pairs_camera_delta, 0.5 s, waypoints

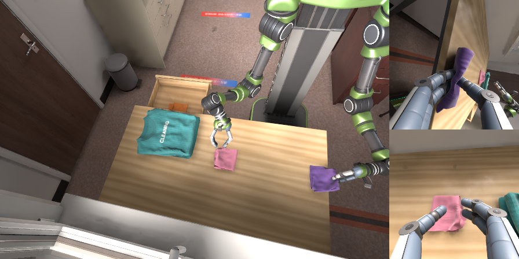R 136 79 1179, -6 94 35, -98 -13 17, 27, tips 0 -23 146, 12 21 147, -12 21 147. L 717 250 1134, -76 41 50, -64 -34 -69, 0, tips 0 10 146, 12 -5 147, -12 -4 148. Base. Camera 2022, -11 -44 -89

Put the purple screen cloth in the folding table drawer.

R: position x=+0 y=+0 z=+0 rotation rx=+0.0 ry=+0.1 rz=+0.0 grip=-1 thumb thumb_x=+0 thumb_y=+0 thumb_z=+0 index index_x=+0 index_y=+0 index_z=+0 middle middle_x=+0 middle_y=+1 middle_z=+0 | L: position x=-51 y=-49 z=-57 rotation rx=-7.5 ry=+32.2 rz=-15.0 thumb thumb_x=+0 thumb_y=-17 thumb_z=-8 index index_x=+0 index_y=+11 index_z=-5 middle middle_x=+0 middle_y=+15 middle_z=-7 | base forward=+0 left=+0 turn_left=+0.0
